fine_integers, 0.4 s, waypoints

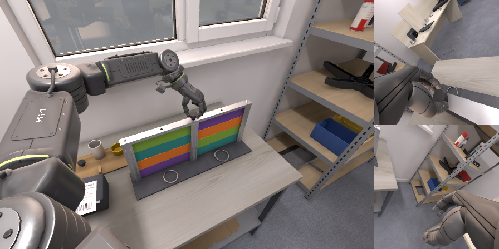R 503 -333 392, 0 0 -100, 100 10 0, 40, tips 13 12 105, 20 66 105, 5 65 105, -8 34 55, -18 33 50. L 560 322 261, 0 0 -100, -37 93 0, 22, tips 15 -22 104, 20 -57 105, 5 -57 105, -8 -36 47, -19 -35 42. Base. Head 34 41. Camera 122 47 668, 62 42 -66, 57 -82 0
50258,-33262,39185,-21091,-23268,86,4046,1264,1242,10461,1976,6559,10537,515,6537,10539,-812,3379,5541,-1817,3301,4983,55970,32196,26144,5927,-30838,-16,2228,1491,-2204,10439,1991,-5661,10507,538,-5723,10513,-821,-3588,4706,-1856,-3510,4245,0,0,0,6020,7225

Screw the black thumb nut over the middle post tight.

50338,-33302,39131,-21224,-23072,75,4067,1271,1251,10463,1974,6553,10534,511,6447,10539,-813,3383,5523,-1781,3294,4920,56047,32145,26131,14312,-27926,-11,2703,1576,-1910,10453,2026,-5950,10490,543,-6056,10508,-829,-3565,4730,-1807,-3440,4303,-8,-4,6,6005,7225
